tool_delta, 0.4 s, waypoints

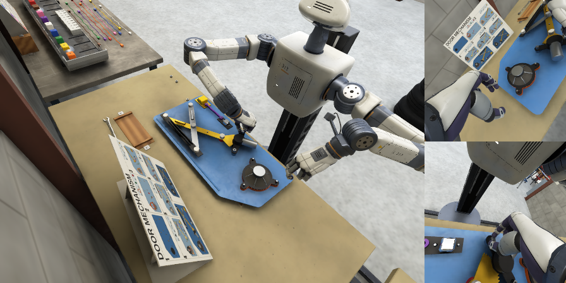R 180 761 698, -1 100 1, 98 1 21, 1, tips 15 36 124, 16 59 125, 7 45 63, -10 43 56, -22 42 51. L 334 664 423, 0 100 0, 97 0 23, 47, tips 15 -16 124, 24 -78 125, 6 -78 125, -10 -41 66, -21 -39 60. Base. Camera 826, 5 77 63, 100 -6 0

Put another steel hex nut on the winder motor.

R501501501500500539499t501512496i502490496m500500500r500500500l501499500 L500500500500500500499t500500500i500500500m500500500r500500500l500500500
